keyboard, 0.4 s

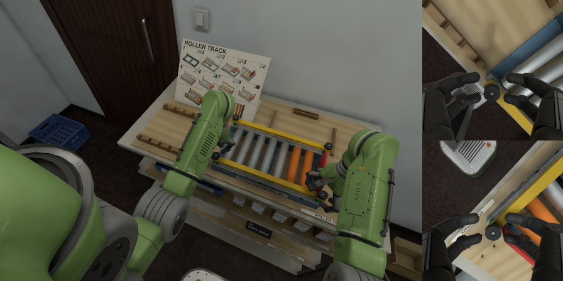R 347 636 269, -8 100 -3, -37 0 93, 37, tips 19 -27 131, 18 26 131, -18 26 130, -18 -26 131. L 11 642 447, -3 100 8, 91 -1 41, 37, tips 19 27 131, 18 -26 131, -18 -26 130, -18 26 130. Base. Head 24 52. Camera 1627, 0 79 61, 100 0 0

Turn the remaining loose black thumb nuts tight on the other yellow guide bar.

R> d12 r1 s10 q51 x1 L> a9 s13 q51
